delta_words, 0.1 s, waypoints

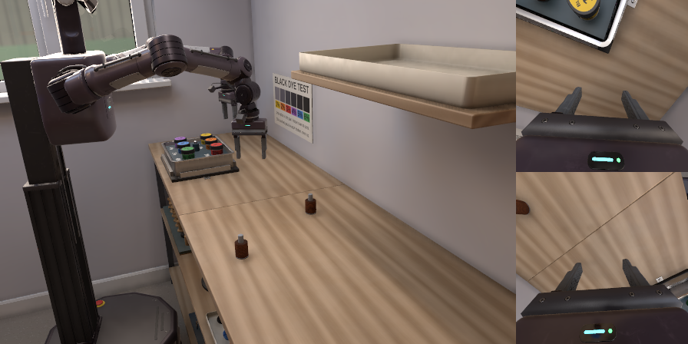R -47 441 1415, 0 100 1, -98 -1 19, 75. L -152 440 2001, 0 100 0, -56 0 83, 75. Base. Camera 587, -2 33 94, 100 6 0

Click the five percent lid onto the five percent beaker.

R near 1 tipaway 0 L right 0 tipaway 1 B500500500
